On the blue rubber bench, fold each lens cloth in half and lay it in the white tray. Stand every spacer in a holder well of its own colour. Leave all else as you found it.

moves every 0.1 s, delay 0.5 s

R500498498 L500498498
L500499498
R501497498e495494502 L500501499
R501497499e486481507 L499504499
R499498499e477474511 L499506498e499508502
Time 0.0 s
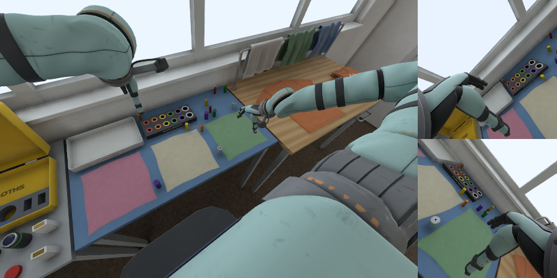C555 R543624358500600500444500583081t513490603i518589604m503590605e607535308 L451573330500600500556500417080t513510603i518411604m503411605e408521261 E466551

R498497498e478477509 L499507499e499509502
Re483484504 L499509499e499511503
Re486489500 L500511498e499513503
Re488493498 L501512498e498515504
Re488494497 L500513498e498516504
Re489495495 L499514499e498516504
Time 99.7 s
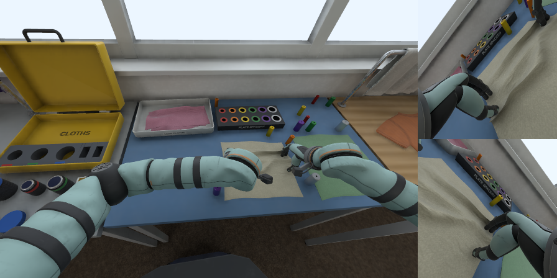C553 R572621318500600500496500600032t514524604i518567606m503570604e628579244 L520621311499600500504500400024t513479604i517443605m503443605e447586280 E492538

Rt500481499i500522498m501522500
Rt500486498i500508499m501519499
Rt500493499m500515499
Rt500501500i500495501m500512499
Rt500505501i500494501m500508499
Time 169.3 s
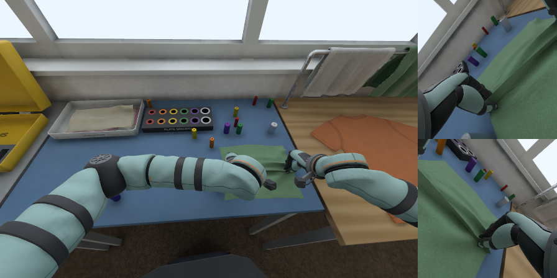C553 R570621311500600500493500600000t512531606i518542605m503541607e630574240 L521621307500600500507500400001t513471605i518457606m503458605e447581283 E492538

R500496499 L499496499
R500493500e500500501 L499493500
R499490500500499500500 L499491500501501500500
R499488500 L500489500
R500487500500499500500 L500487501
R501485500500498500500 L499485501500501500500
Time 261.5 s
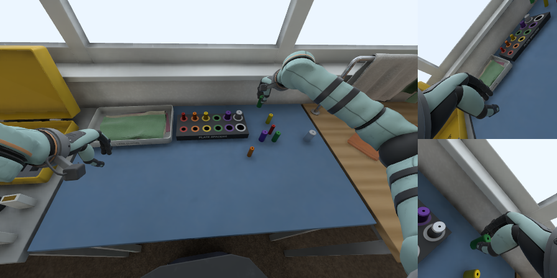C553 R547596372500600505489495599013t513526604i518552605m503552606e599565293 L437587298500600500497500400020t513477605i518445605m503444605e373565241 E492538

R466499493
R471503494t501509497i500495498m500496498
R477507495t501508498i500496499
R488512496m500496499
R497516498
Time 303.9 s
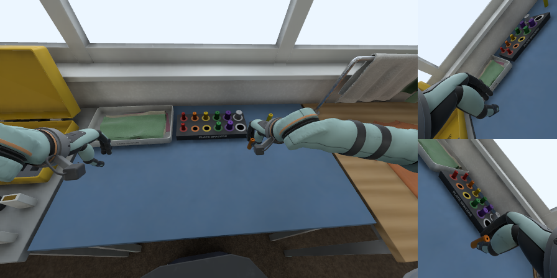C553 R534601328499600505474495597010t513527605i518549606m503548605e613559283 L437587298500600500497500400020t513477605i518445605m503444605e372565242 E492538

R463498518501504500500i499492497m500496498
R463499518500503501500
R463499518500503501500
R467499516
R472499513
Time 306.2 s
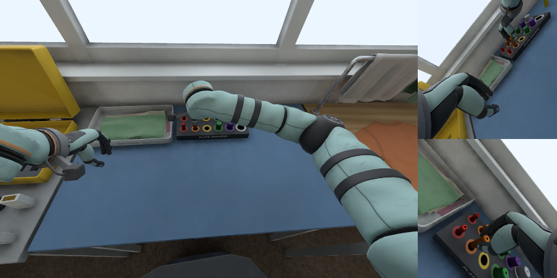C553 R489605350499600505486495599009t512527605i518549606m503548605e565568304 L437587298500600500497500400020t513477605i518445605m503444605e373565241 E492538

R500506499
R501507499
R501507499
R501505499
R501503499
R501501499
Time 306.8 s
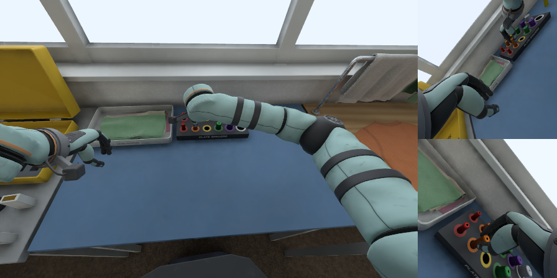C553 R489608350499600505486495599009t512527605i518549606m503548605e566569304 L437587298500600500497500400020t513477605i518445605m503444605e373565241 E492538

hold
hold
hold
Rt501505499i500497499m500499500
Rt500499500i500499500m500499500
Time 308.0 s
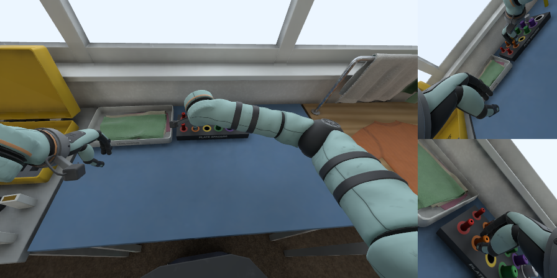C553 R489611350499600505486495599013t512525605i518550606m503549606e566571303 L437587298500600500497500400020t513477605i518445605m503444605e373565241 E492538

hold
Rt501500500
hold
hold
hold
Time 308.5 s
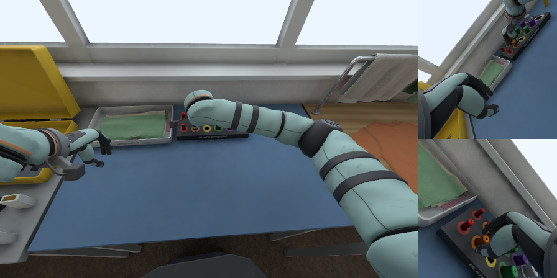C553 R489611350499600505486495599028t512519605i518559606m503559606e566571303 L437587298500600500497500400020t513477605i518445605m503444605e373565241 E492538

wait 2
R501493499t500498500i499502500m500502500
R501487499
R501481499
R504477500
R516480502
R529487505
R539494507
R544497509
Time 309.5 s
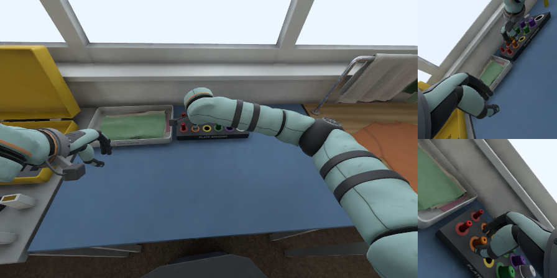C553 R489608350499600505486495599031t513518605i518561606m503561606e566568304 L437587298500600500497500400020t513477605i518445605m503444605e373565241 E492538

R545498509
R545498509
R546499509
R545499508e531493486
R545499508
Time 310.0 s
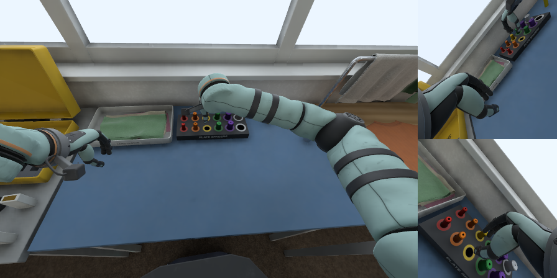C553 R503601353499600505486495599032t513517605i517562606m503562606e580565302 L437587298500600500497500400020t513477605i518445605m503444605e373565241 E492538

R545498509
R545498509
R545499509
R545499509
R544498508
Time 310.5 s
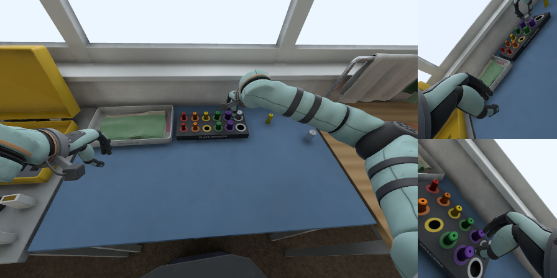C553 R528601358499600505485495599032t513517605i517562606m503562606e598562294 L437587298500600500497500400020t513477605i518445605m503444605e373565241 E492538

R540499508
R535501507
R524510504
R513518502
R505521500
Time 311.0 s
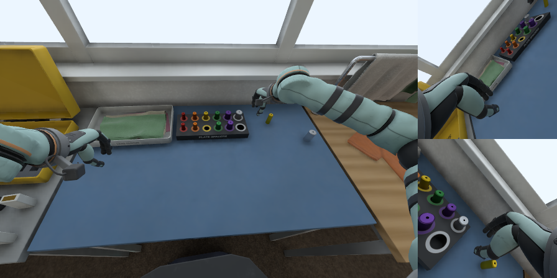C553 R553601364499600505485495599032t513517605i517562606m503562606e611559285 L437587298500600500497500400020t513477605i518445605m503444605e373565241 E492538

R501518499
R500514499
R499510499
R499505498
hold
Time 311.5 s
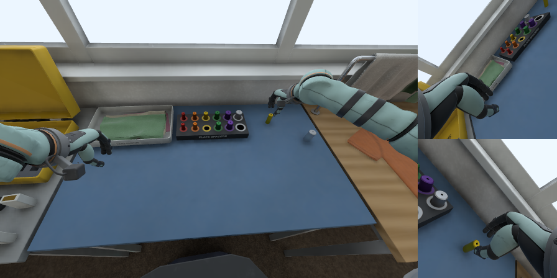C553 R566607367499600505485495599032t513517605i517562606m503562606e614561281 L437587298500600500497500400020t513477605i518445605m503444605e372565241 E492538

hold
R500498499
hold
hold
R499498499
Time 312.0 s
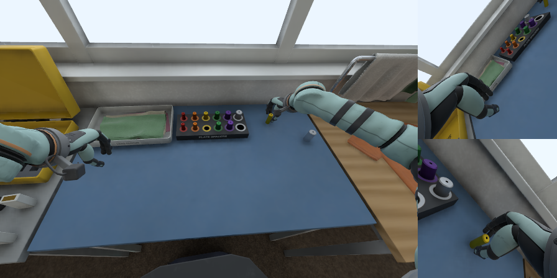C553 R566613367499600505486495599032t513517605i517562606m503562606e613564281 L437587298500600500497500400020t513477605i518445605m503444605e373565241 E492538

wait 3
Rt500507500i500493500m500494500
hold
Ri500493500m500494500
Rt500506499i500492499m500494499
Rt500505500i500493500m500494500
Rt500505500i500493500m500494500
Rt500499500i500499500m500495500
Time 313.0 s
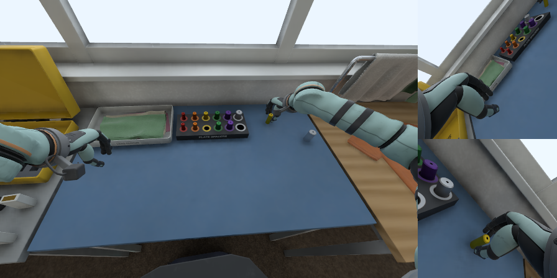C553 R566613367499600505486495599027t513520605i517559606m503559606e613564281 L437587298500600500497500400020t513477605i518445605m503444605e373565241 E492538

R500499499i500500499m500494500
Rt500506498i500494498m501499499
Rt501511497i500492498m501499499
Rt501513497i500491498
Rm500498499
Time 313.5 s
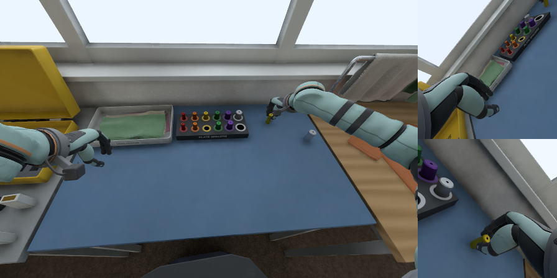C553 R566613367499600505486495599013t513525605i518551607m503551606e613564281 L437587298500600500497500400020t513477605i518445605m503444605e373565241 E492538

hold
Rm500497498
hold
Ri499491497
hold
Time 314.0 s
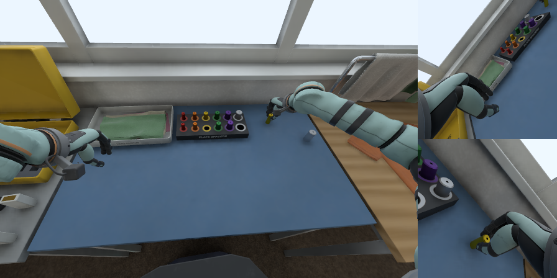C553 R566613367499600505486495599012t512526605i518550606m504550606e613564281 L437587298500600500497500400020t513477605i518445605m503444605e373565241 E492538

R500495499t502511497
R500490499i499490497
R500483499t502512497m500497499
R500476499
R498469498
R495464498
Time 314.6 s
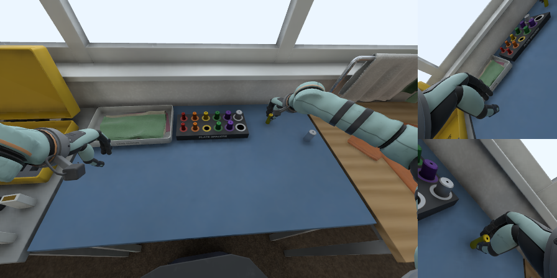C553 R566613367499600505486495599011t512526605i519550606m504550605e613563281 L437587298500600500497500400020t513477605i518445605m503444605e373565241 E492538

R484469496
R468483492
R458494489t502513496i498490496
R455497488i498489496
R455498488t503513496
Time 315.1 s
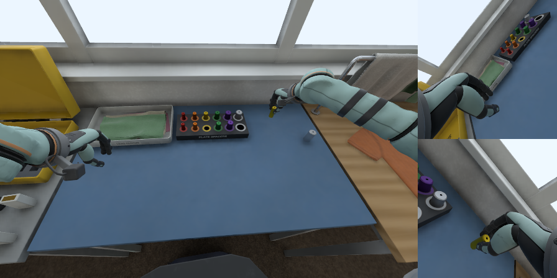C553 R565599367499600505486495599011t513526605i519550606m503550605e614557282 L437587298500600500497500400020t513477605i518445605m503444605e372565241 E492538

R455498488
R455498488
R455498488e472503519
R455499488e470502518
R456499488
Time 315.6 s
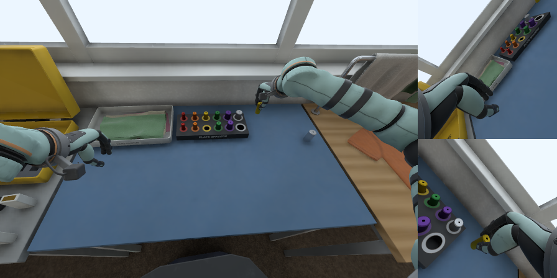C553 R544595361499600505486495599011t513526605i518550606m503550605e606558289 L437587298500600500497500400020t513477605i518445605m503444605e373565241 E492538

R457498488
R459498489
R465501490
R472505492
R481510494t501511497i499490497
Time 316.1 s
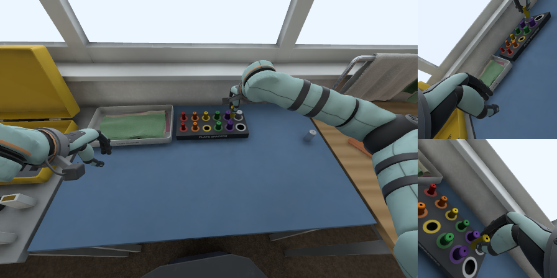C553 R519596355500600505486495599011t513526605i518550606m503550605e591560299 L437587298500600500497500400020t513477605i518445605m503444605e373565241 E492538

R491516497t501510498i499491497m500498500
R499517499
R501513498t502510497
R501508498
hold
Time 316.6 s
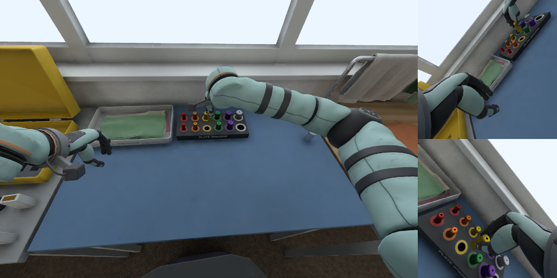C553 R501598351500600505486495599011t513526605i518550606m503550605e577563303 L437587298500600500497500400020t513477605i518445605m503444605e373565241 E492538

hold
hold
hold
hold
R502498499
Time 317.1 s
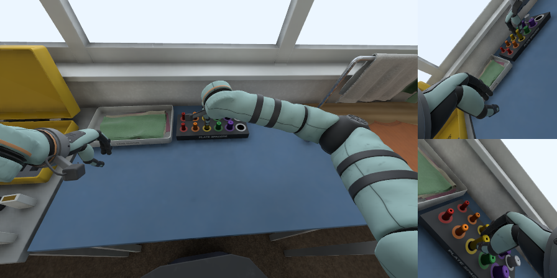C553 R500605350499600505486495599012t513525605i517550606m503549606e576567303 L437587298500600500497500400020t513477605i518445605m503444605e373565241 E492538

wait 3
R500500500
R499501500
R500502499
R501504499t501511497m500499499
R501506499
R501507499
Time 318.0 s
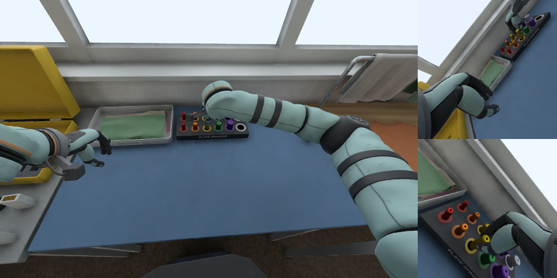C553 R501605351499600505486495599012t513525605i517550606m503549606e576567303 L437587298500600500497500400020t513477605i518445605m503444605e373565241 E492538

R501506499
R500505499
R500503499
R501501499
R501500499
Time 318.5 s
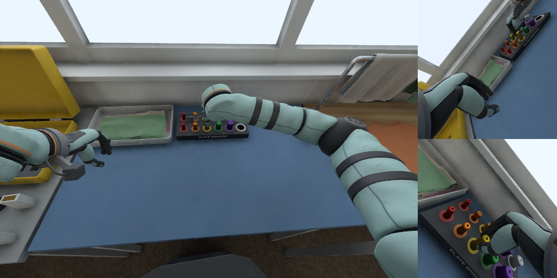C553 R500608351499600505486495599012t513526605i517550606m503550605e576569302 L437587298500600500497500400020t513477605i518445605m503444605e373565241 E492538

hold
hold
hold
Rt500505499i500495499m500499500
Rt501500500i500499500m500499500
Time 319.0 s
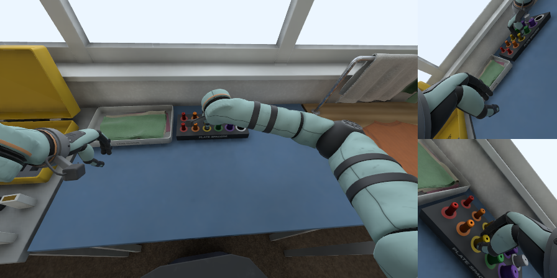C553 R500611351499600505486495599012t513526605i517550606m503550605e576570302 L437587298500600500497500400020t513477605i518445605m503444605e373565241 E492538

Rt500499500i500501500m500501500
Rt500498500i500502500m500502500
Rt500498500i500502500m500503500
Rt500498500i500503500m500504500
Rt500493500i500510499m500508500
Rt500494500m500508500
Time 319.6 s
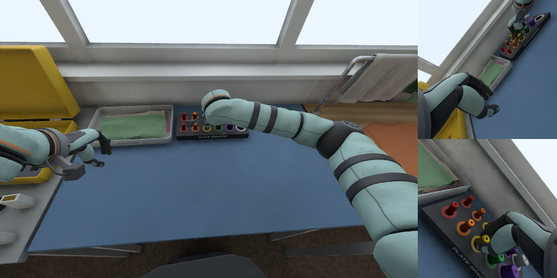C553 R500611351499600505486495599014t513524605i517551607m503550606e576570302 L437587298500600500497500400020t513477605i518445605m503444605e373565241 E492538

Rt500496500i500507499
Rt500499499
hold
hold
Ri500499500
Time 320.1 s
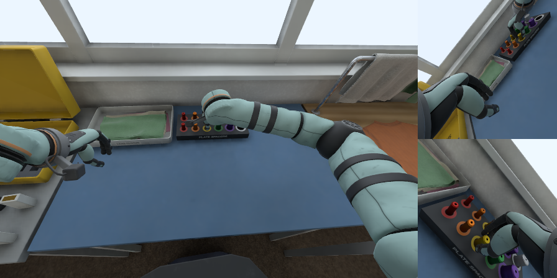C553 R500611351499600505486495599027t512518605i518559606m503558606e576570302 L437587298500600500497500400020t513477605i518445605m503444605e373565241 E492538

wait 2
R500493499t500495501i500505500m501505500
R501487499
R501480499t500496500
R504477499
R515481498
R527486497
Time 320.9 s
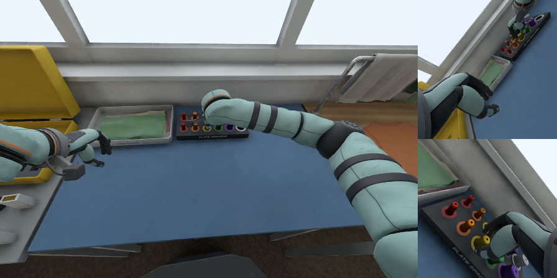C553 R500610351499600505486495599032t512517604i518561606m503561606e576569302 L437587298500600500497500400020t513477605i518445605m503444605e373565241 E492538

R537492497
R544497497e537493486
R548499496
R549499496
R549498496
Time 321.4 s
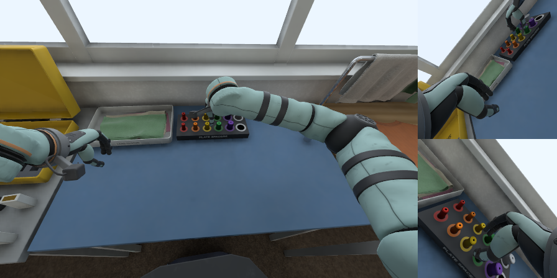C553 R506601350499600505486495599040t512513604i518566606m504565606e582565302 L437587298500600500497500400020t513477605i518445605m503444605e373565241 E492538

R549498496
R548499496
R548499496
R549498496
R549498496
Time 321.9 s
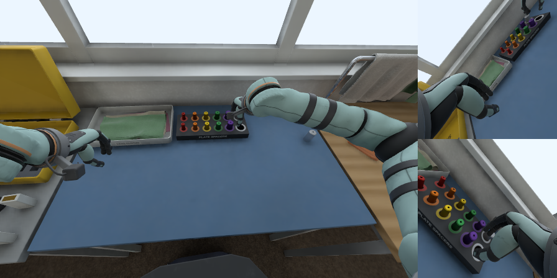C553 R532601349499600505485495599040t512513604i518566606m504565606e604560291 L437587298500600500497500400020t513477605i518445605m503444605e373565241 E492538

R548499496
R548499496
R549499496
R548498496
R545498497
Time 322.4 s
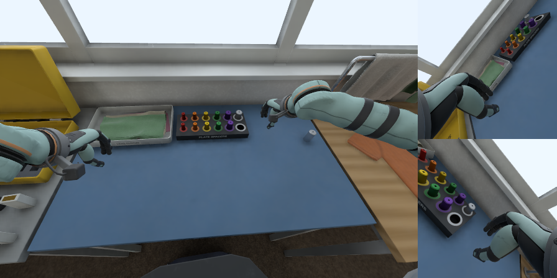C553 R559601347499600505485495599040t512513604i518566606m504565606e621552274 L437587298500600500497500400020t513477605i518445605m503444605e373565241 E492538

R543498497
R539499496
R533502497
R522510498
R512518498
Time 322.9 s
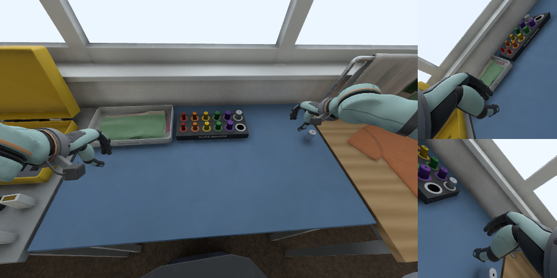C553 R585601346499600505485495599040t512513604i518566606m504565606e628540259 L437587298500600500497500400020t513477605i518445605m503444605e372566242 E492538

R505520499
R501519499
R499514498
R499510498
R499504499
